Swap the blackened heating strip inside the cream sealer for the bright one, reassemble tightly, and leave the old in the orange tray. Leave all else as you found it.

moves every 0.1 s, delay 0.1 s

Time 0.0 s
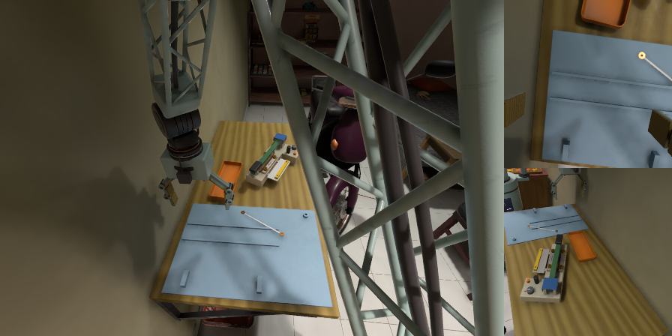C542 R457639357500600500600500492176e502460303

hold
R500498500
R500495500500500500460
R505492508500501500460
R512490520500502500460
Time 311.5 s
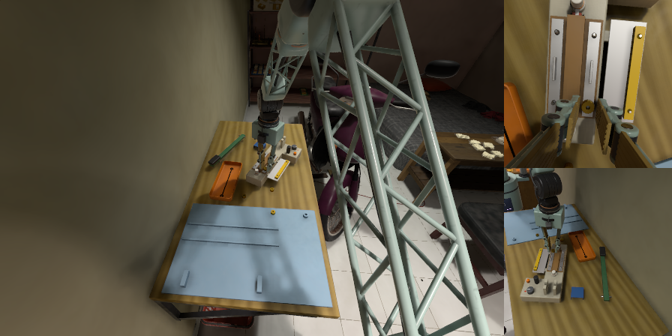C542 R517664437500600500588500453027e532493359

R500501500500460500500
R500500500500460500500
R500499500500460500500
R500500500500459500500
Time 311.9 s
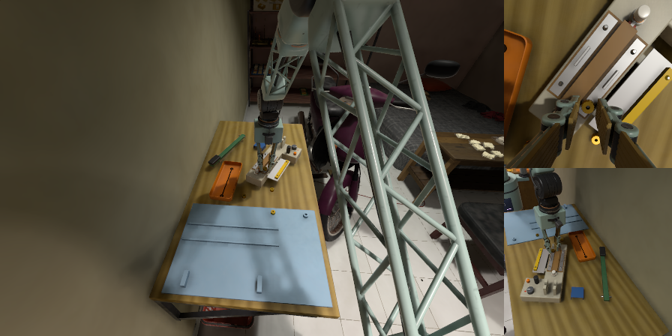C542 R517664437500600500599500511027e532493359

R500500500500460500500
R500500500500460500500
R500500500500460500500
R500500500500460500500
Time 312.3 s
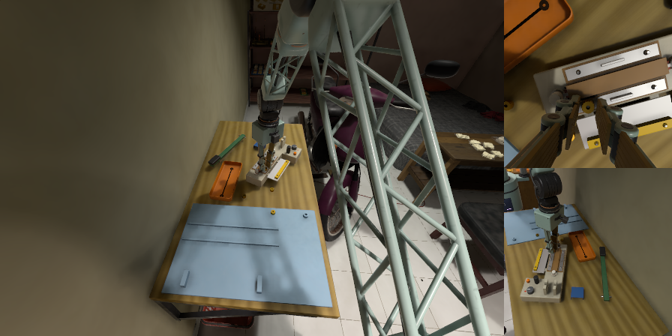C542 R517664437500600500576500565027e532493359

R500500500500459500500
R500500500500459500500
R500500500500460500500
R500500500500460500500
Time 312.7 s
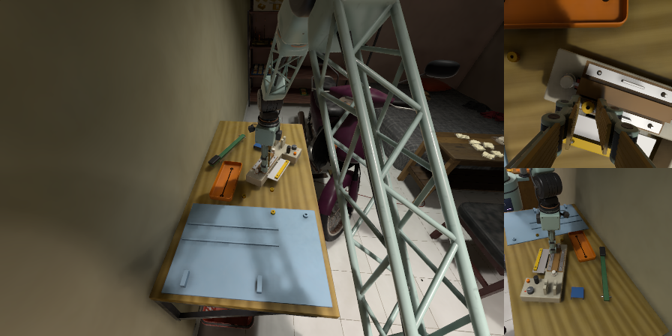C542 R517664437500600500525500597027e532493359

R500500500500460500500
R500500500500460500500
R500500500500460500500
R500500500500460500500
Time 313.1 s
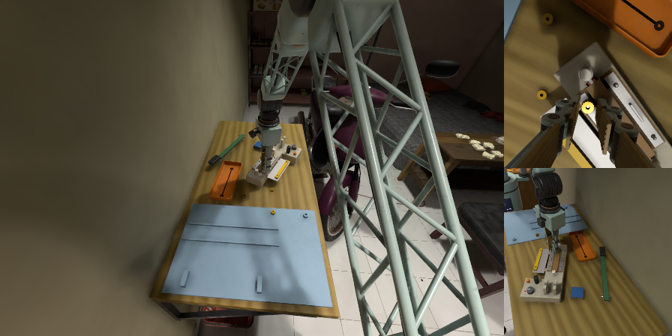C542 R517664437500600500465500594027e532493359

R500500500500460500500
R500500500500460500500
R500500500500459500500
R500500500500459500500
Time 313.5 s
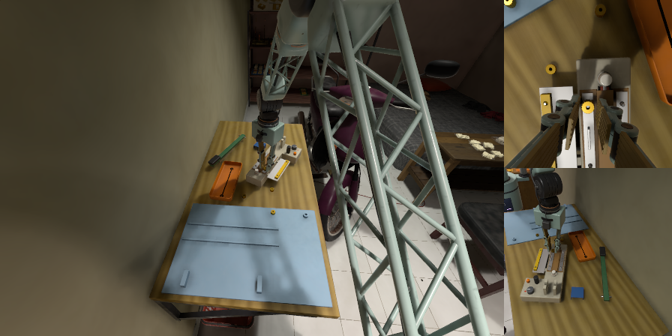C542 R517664437500600500418500558027e532493359

R500500500500460501500
R500500500500468501473
R501500500500483500500
hold
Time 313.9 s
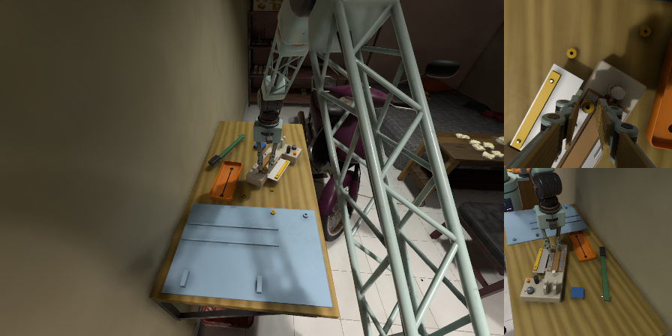C542 R517664437500600500400500509027e532493359

hold
R500500500
hold
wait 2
R500500500500517500500
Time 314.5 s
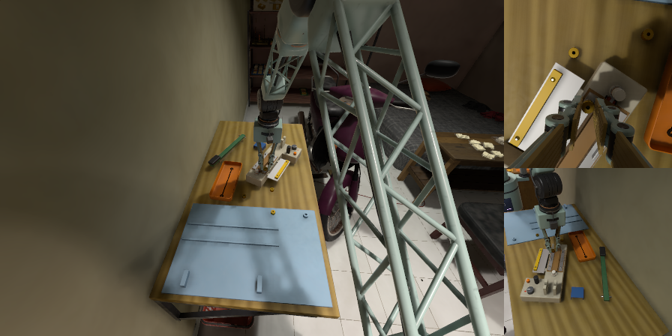C542 R517664437500600500400500508019e532493359

R500500500500534500500
R500500500500540500500
R500500500500540500500
R500500500500540500500
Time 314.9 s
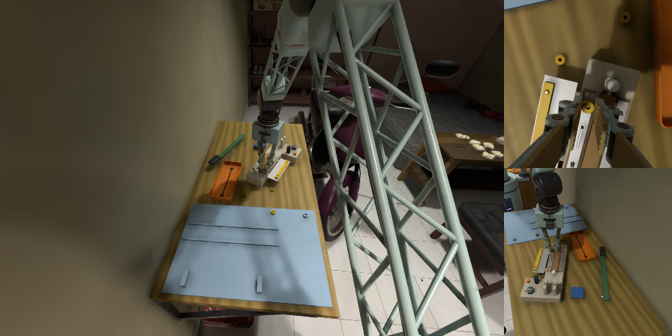C542 R517664437500600500411500546019e532493359

R500500500500540500500
R500500500500540500500
R500500500500541500500
R500500500500541500500
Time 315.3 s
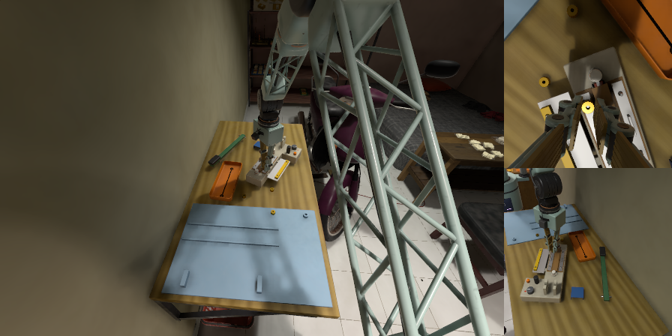C542 R517664437500600500453500588019e532493359

R500500500500540500500
R500500500500540500500
R500500500500540500500
R500500500500540500500
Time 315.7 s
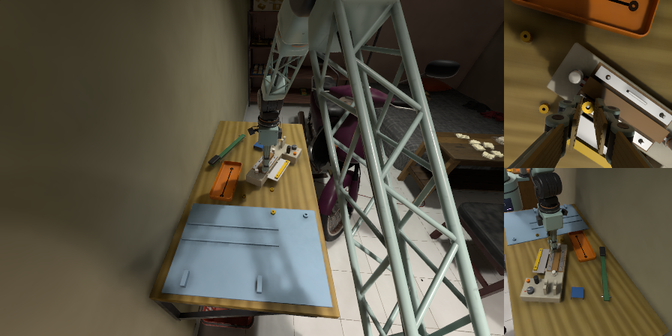C542 R517664437500600500512500599019e532493359

R500500500500541500500
R500500500500540500500
R500500500500540500500
R500500500500540500500
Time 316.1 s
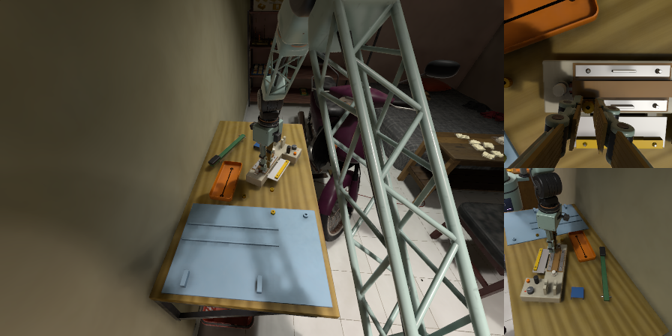C542 R517664437500600500566500575019e532493359

R500500500500540500500
R500500500500540500500
R500500500500541500500
R500500500500541500500
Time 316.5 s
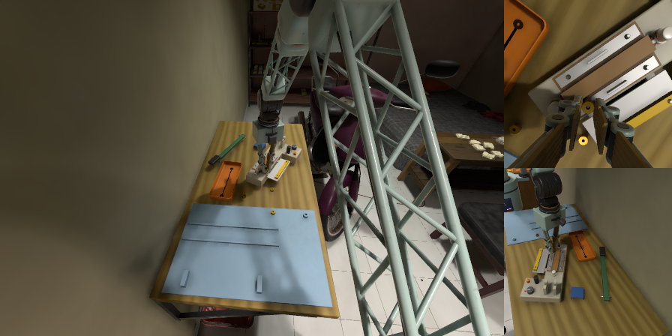C542 R517664437500600500597500525019e532493359

R500500500500540500500
R500500500500540500500
R500500500500540500500
R500500500500540500500
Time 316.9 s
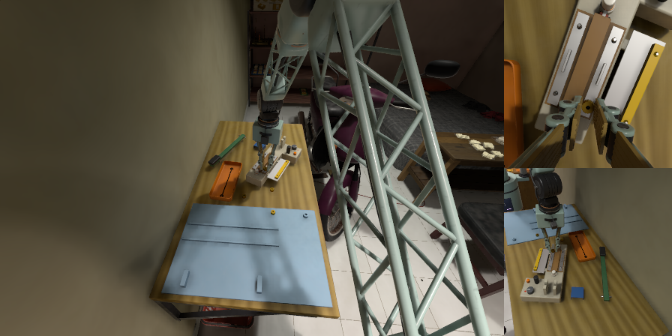C542 R517664437500600500594500465019e532493359

R500500500500540500500
R500500500500540500500
R500500500500540500500
R500500500500541500500
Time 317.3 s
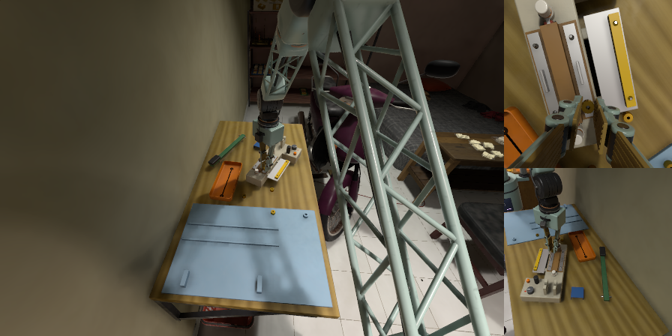C542 R517664437500600500557500418019e532493359

R500500500500541500500
R500500500500540500500
R500500500500540500500
R500500500500541500500
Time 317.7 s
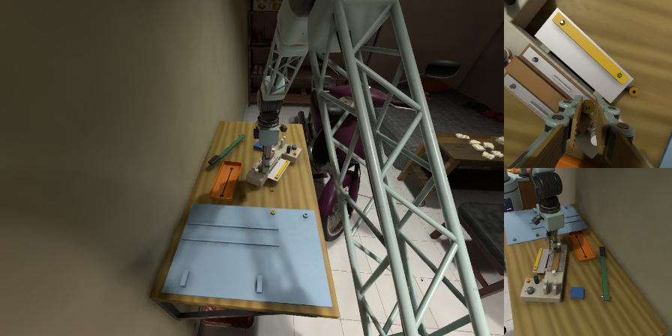C542 R517664437500600500501500400019e532493359

R500500500500541500500
R500500500500541500500
R500500500500542500500
R500500500500531500500
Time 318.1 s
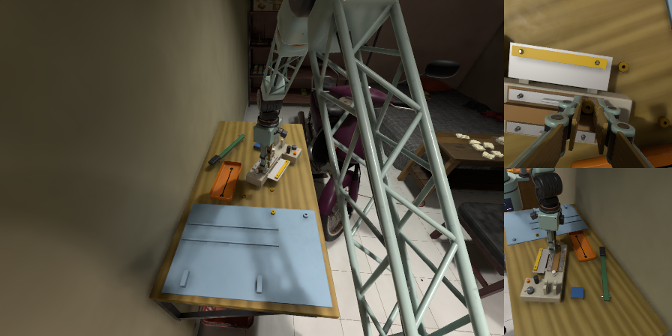C542 R517664437500600500445500417020e532493359

R500500500500514500500
hold
hold
R500500500500512500500
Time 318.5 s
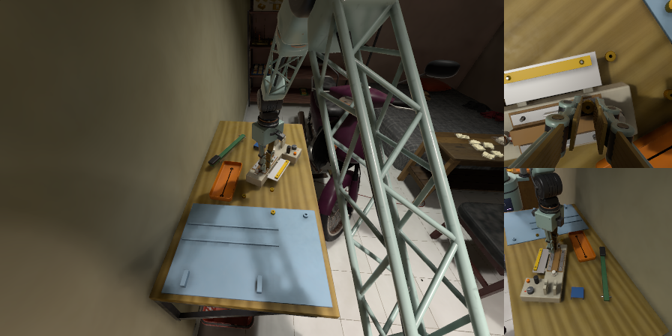C542 R517664437500600500424500435019e532493359

R500500500500521500500
R500500500500516500500
hold
hold
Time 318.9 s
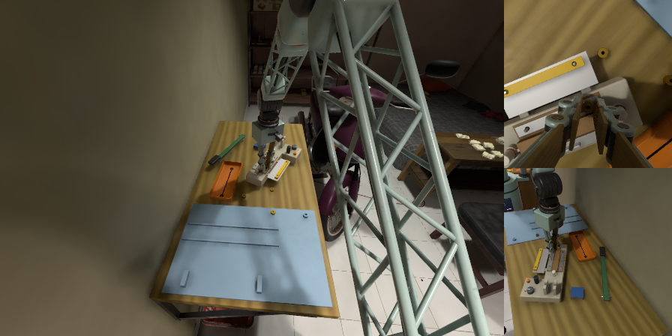C542 R517664437500600500413500450020e532493359

R500500500500501500510
R500500500500501500508
hold
hold
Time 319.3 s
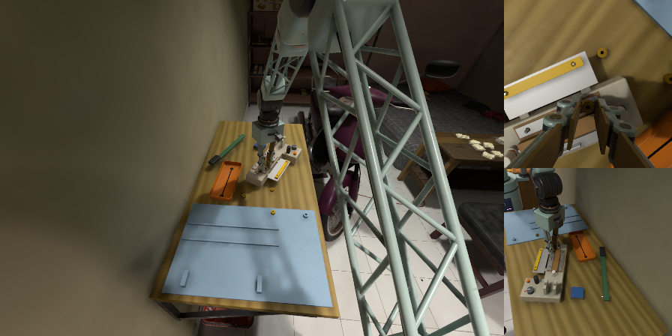C542 R517664437500600500413500451029e532493359

hold
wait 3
R500496500
R500492499500497500503
R501485495500485500500
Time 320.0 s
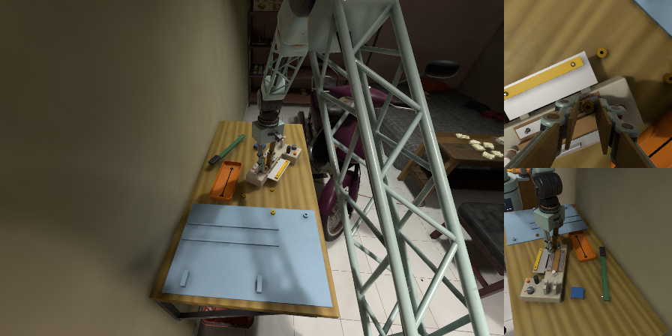C542 R517664437500600500413500451028e532493358

R501481490500472500500
R502481480500465500500
R503486471500462500500
R504493464500460500500
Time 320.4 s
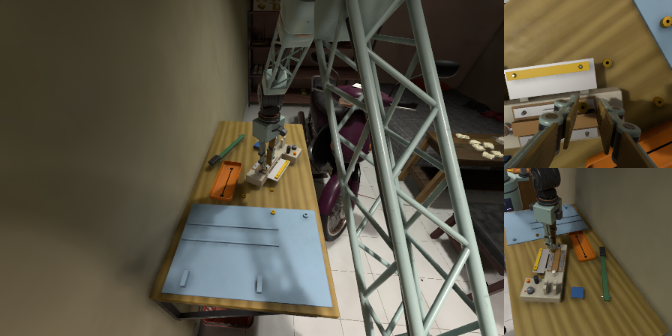C542 R518657433500600500435500424031e533486353

R504497462499460500500
R504502462499460500500
R504504463498459500500
R504506464498459499500
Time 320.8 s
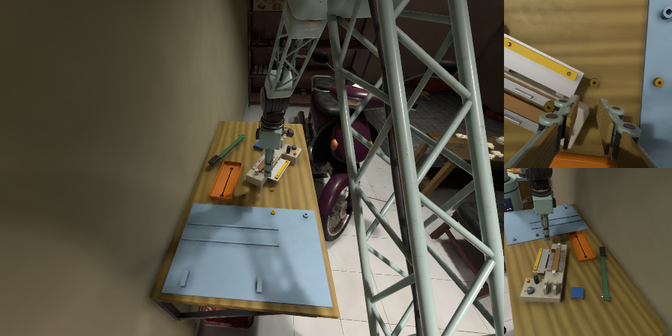C542 R520655417500600501489501401031e534478344

R504507465499459499500
R504508464499459500500
R504509464498458500500
R504512464498458499500
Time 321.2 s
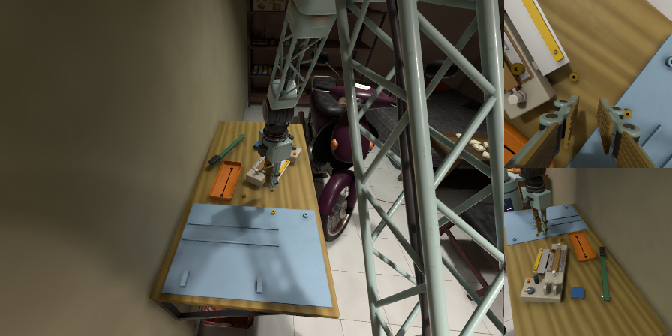C542 R522658402500600502548502412031e534473339

R504515464499458499500
R504515467499459500500
R503516473499460500500
R502514481498462499500
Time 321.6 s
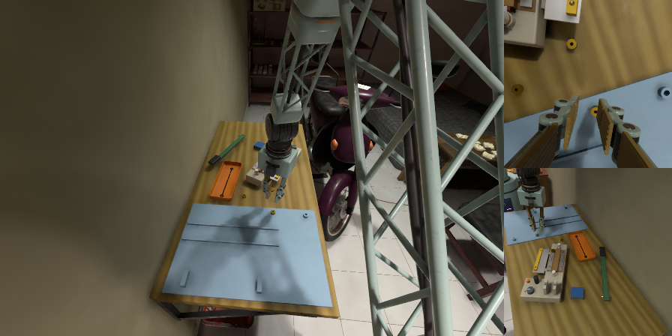C542 R523664386500600501591501458031e534472337

R501511489499464499500
R501507495499473500500
R501503499499486500500
hold
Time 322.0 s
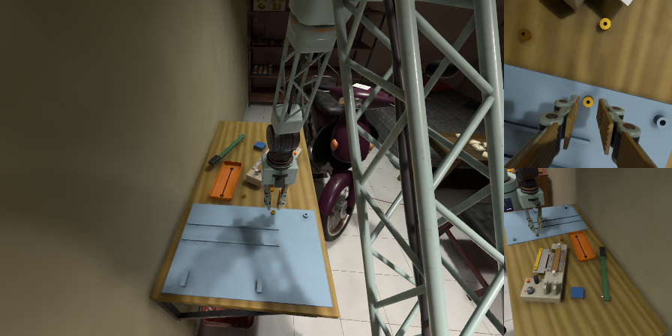C542 R524669381500600501600500507031e533474339

R500500500
hold
R500503500
R499510500
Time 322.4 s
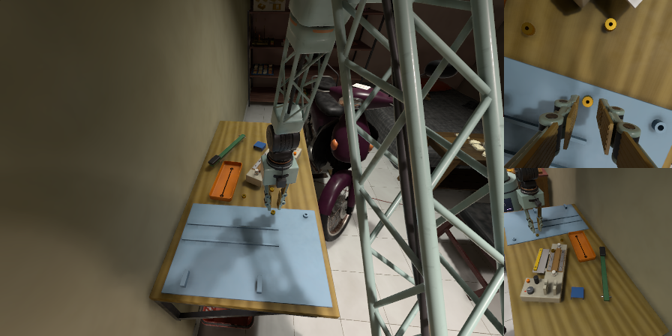C542 R524669381500600500599500511031e533474339

R499517500
R500519500
R501516500
R500511500
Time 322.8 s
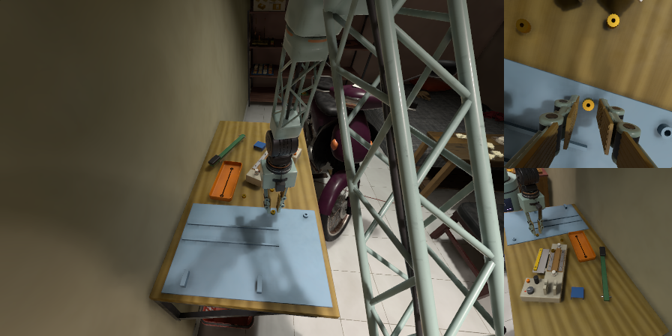C542 R524675381500600500599500511031e532478344

R500506500
R500503500
R500501500500500500469
hold
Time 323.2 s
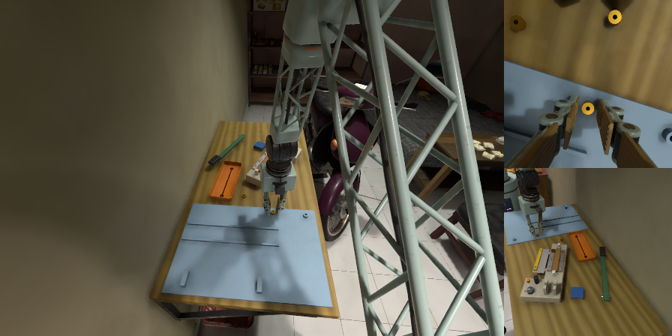C542 R524678381500600500599500511031e531481347

R500500500
hold
hold
hold
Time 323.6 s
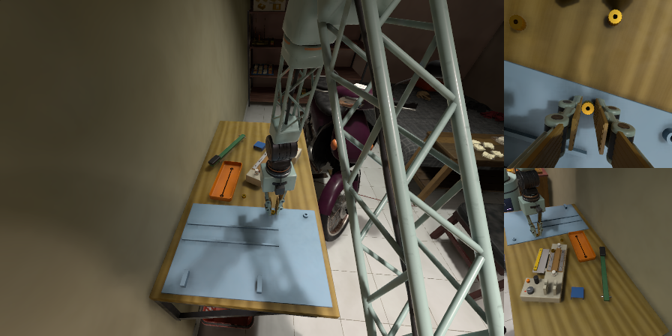C542 R524678381500600500599500511020e531481347

R500498500
R500495500500499500500
R499489503500493500500
R498481508500480500500
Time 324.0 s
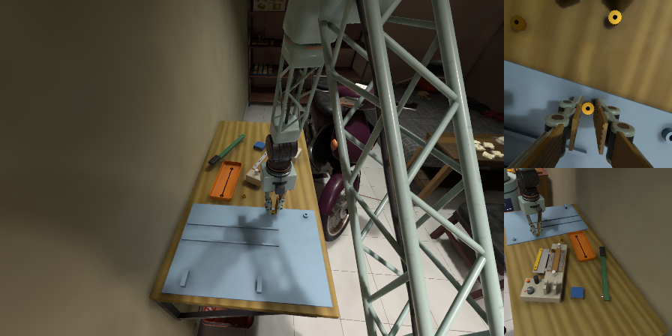C542 R524677381500600500599500511020e532480346

R495476517500469500500
R492475527500464500500
R490478535500461500500
R489481539500459500500
